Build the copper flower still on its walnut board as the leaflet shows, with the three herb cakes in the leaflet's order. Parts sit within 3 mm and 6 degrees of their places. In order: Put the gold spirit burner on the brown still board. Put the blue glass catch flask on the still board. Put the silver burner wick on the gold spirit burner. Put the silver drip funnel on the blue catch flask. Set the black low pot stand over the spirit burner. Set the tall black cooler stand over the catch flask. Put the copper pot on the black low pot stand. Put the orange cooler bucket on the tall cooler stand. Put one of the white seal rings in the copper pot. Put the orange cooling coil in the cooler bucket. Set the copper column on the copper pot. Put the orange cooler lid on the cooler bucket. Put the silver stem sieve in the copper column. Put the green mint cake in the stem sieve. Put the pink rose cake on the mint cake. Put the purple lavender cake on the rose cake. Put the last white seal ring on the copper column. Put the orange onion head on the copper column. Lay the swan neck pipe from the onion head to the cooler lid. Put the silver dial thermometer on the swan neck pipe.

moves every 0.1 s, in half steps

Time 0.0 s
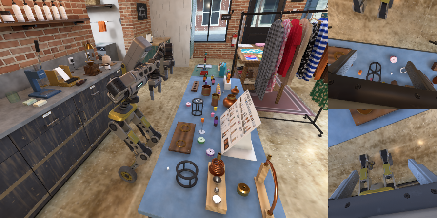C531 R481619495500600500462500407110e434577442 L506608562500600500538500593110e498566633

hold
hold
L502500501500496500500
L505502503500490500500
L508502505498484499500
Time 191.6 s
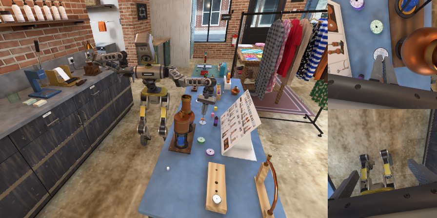C531 R417619568500600500401500517110e355578602 L560645476484596476417500556005e527612545

L506404516500486500500
L505424525500478500500
L507446530500472500500
L507474530500474500500
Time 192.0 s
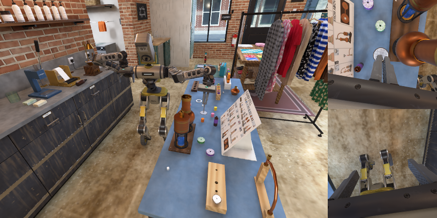C531 R417619568500600500401500517110e355578602 L561630482488596473409500541005e523604546

L507496526502478501500
L505506518502484501500
L503504509500490500500
L501502506
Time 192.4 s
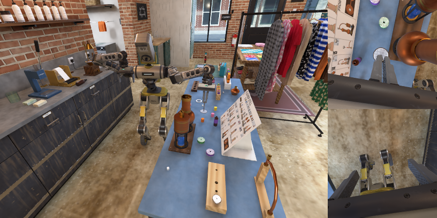C531 R417619568500600500401500516110e355578602 L562631485490596472405500531005e518606545

hold
hold
hold
R500496500 L500496500
R500488500e500488500 L500488500e499482502
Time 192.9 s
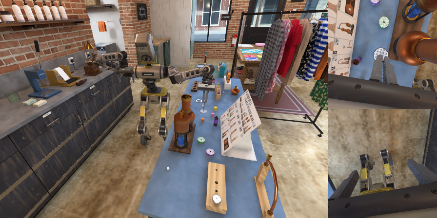C531 R417618568500600500401500517110e355578602 L562630485490596472405500531005e518606545

R500476500e500474500 L500474500e497468501
R500464500e500464500 L500462500e500462500
R500454500e500460500 L500454500e502458501
R500450500e502458501 L500452500e503454502
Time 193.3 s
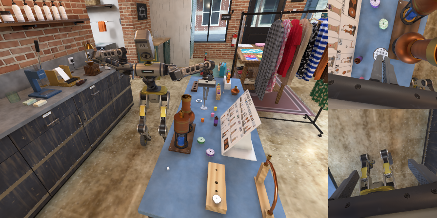C531 R417611568500600500401500516110e355570602 L562622485491596472405500531005e518597545

R500456500e502460501 L500456500e502458501
R500464500e500462500 L500464500e500464500
R500464500e498462499 L500464500e498464499
R500460500e500460500 L500458500e500458500
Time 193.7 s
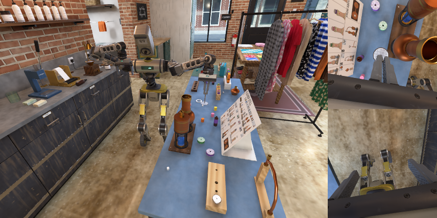C531 R417601568500600500401500516110e355561602 L562613485490596472405500531005e518588545

R500460500e500460500 L500460500e500460500
R500462500e500460500 L500462500e500462500
R500462500e500460500 L500462500e500462500
R500460500e500460500 L500460500e500460500
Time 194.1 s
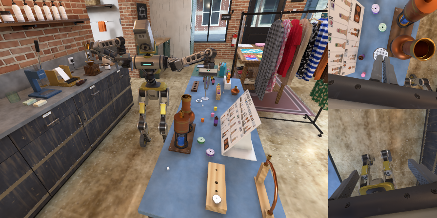C531 R417593568500600500401500516110e355552602 L562604485490596472405500531005e518579545

R500460500e500460500 L500460500e500458500
R500460500e500460500 L500460500e500460500
R500462500e500462500 L500462500e498462499
R500466500e498462499 L500466500e498464499
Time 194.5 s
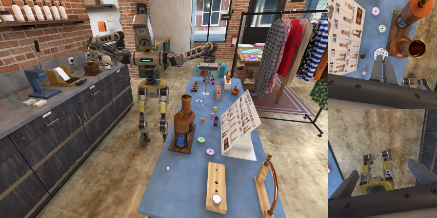C531 R417584568500600500401500516110e355544602 L562596485491596472405500531005e518571545

R500476500e498466499 L500474500e497470498
R500488500e498482499 L500488500
hold
hold
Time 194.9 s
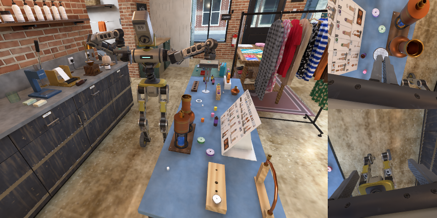C531 R417580568500600500401500517110e355539602 L562593485490596472405500532005e517567545

L500496500
hold
hold
B494500495
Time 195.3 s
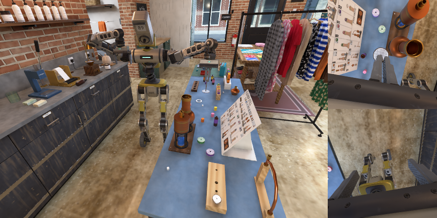C531 R417580568500600500401500517110e355539602 L562592485491596472405500531005e518567545

B481500486
B465501475
L498494506 B455501467
R498498506 B452501465
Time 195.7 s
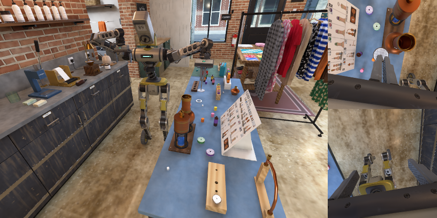C531 R415580585500600500403500523110e355539622 L554592492489596473407500538005e514567555

B458501469
B470501478
B487501490
R502500494 L502504497
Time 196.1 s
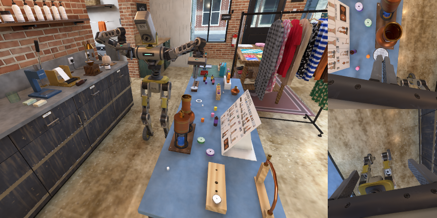C531 R414580603500600500405500530110e357539644 L546592500487596473410500544005e510567565

L500504496
hold
hold
hold
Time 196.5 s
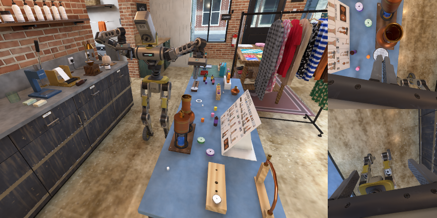C531 R414580601500600500405500530110e357539642 L546592499487596474410500544005e510567564

hold
L487498494500498500500
L471496486500494500500
L453494477501490498500
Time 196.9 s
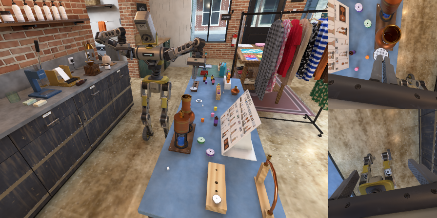C531 R414580601500600500405500530110e357539642 L543592498487596474409500542005e509566565

L440496468500488500500
L435498468498488499500
L442502472500488500500
L458508480500492500500
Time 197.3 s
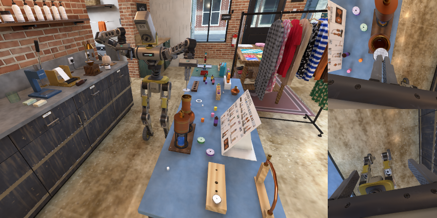C531 R414580601500600500405500530110e357539643 L530592491491596473406500533005e505566565

L477512488
L489508495500498500500
hold
hold
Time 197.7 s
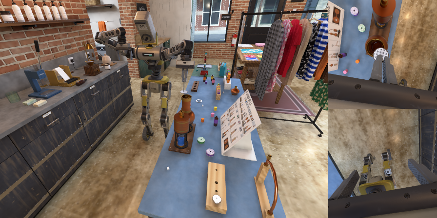C531 R414580601500600500405500530110e357539643 L527593489491596473405500531005e504566566

hold
hold
hold
L503500499
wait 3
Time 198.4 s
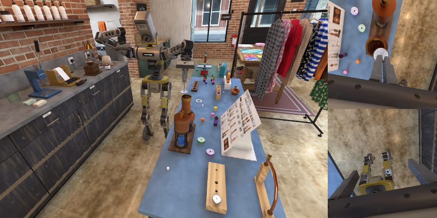C531 R414580601500600500405500530110e357539643 L527593489491596473405500531005e504566566

L507500490499500502500
L513500480
L515508476
L515516476
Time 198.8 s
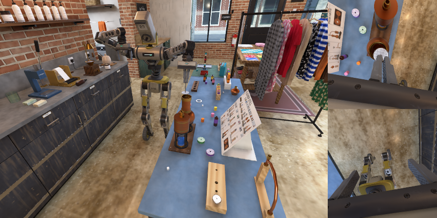C531 R414580601500600500405500530110e357539643 L529594486491596473405500531005e511565565

L510520485
L503520495
L498518499
L500516500
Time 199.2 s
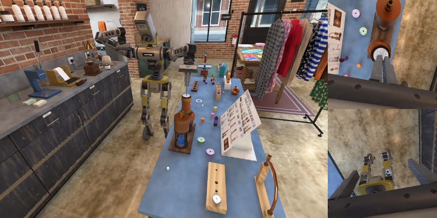C531 R414580601500600500405500530110e357539643 L531598484490596472405500531005e513567564

L500518500
L500522500
L500528500
L500536500
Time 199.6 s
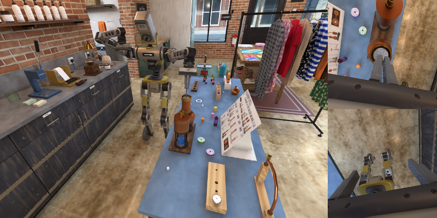C531 R414580601500600500405500530110e357539643 L531603484491596472405500531005e511570564

L500542500
L500544500
L500544500
L499546502
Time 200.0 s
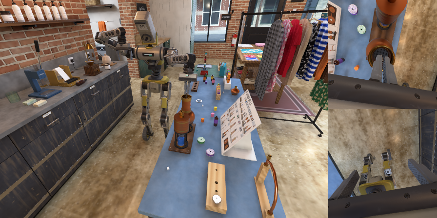C531 R414580601500600500405500530110e357539643 L531613484490596472405500532005e508576564

L500542500
L500534500
L500526500
L500518500
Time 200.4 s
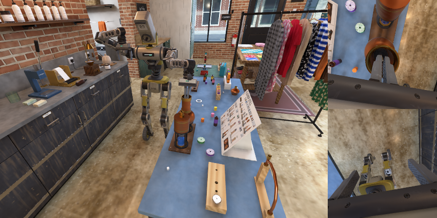C531 R414580601500600500405500530110e357539643 L531621484490596472405500531005e506580564

L500516500
L500512500
L500506500
hold
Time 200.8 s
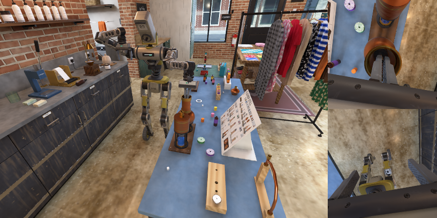C531 R414580601500600500405500530110e357539643 L531624484490596472405500531005e506582564

hold
L500498500500500500510
L500498500500500500509
hold
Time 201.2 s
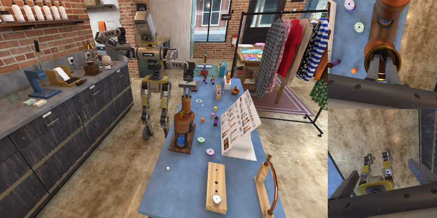C531 R414580601500600500405500530110e357539643 L531623484490596472405500532014e506581564

hold
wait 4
L500484500
L500468500
L502454504500498500500
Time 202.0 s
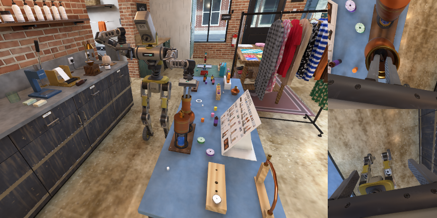C531 R414580601500600500405500530110e357539643 L531620484491596472405500532014e507579564

L508450513500494500500
L526464541502484501500
L543486570503474499540
L550498585506468499540e449526512
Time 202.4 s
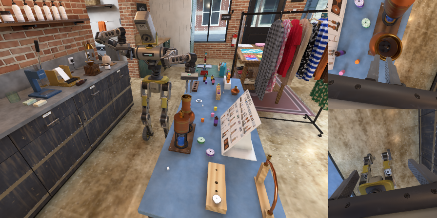C531 R414580601500600500405500530110e357539643 L536612492494596472402499520022e500578565

L555502592507464500540e464530512
L556504594507462500522e472526510
L556504594506464499500e478514508
L556504594507464500500
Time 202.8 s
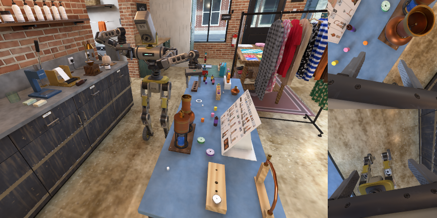C531 R414580601500600500405500530110e357539642 L548613513501597475400499493074e493583568

L556502594507464500500e491496503
L558504595507464500500e497488501
L556504594506462502500e504480498
L555506595508462503500e510482495
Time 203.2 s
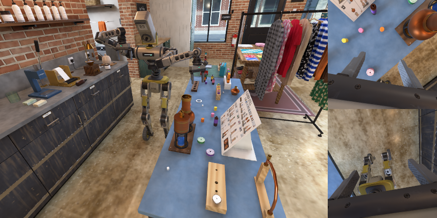C531 R414580601500600500405500530110e357539643 L560613533506598480406499465074e492581568

L555504595508464503500e520490491
L558504595506464502500e524480492
L558504595506462502500e527470491
L553504594505464503500
